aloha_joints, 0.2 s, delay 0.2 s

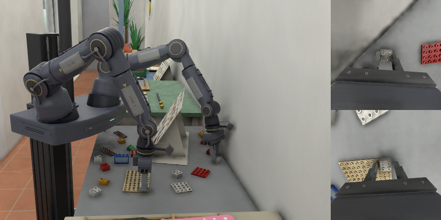R joints -11 65 -8 95 -30 27 5, 476 -120 31, -1 -1 -100, 51 -86 1, 46. L joints 13 67 -1 72 -30 27 -2, 614 268 25, 22 -4 -97, -20 -98 -1, 30. Torso joints 589. Base. Camera 1013 -968 619, -46 84 -29, 87 49 4
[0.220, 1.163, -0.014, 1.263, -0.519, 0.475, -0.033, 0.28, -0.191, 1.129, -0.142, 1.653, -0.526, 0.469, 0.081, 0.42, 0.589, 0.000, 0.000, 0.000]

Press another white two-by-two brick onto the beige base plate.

[0.069, 1.131, -0.088, 1.231, -0.453, 0.557, 0.188, 0.00, -0.188, 0.989, -0.171, 1.778, -0.489, 0.461, 0.137, 0.42, 0.589, 0.000, 0.000, 0.000]
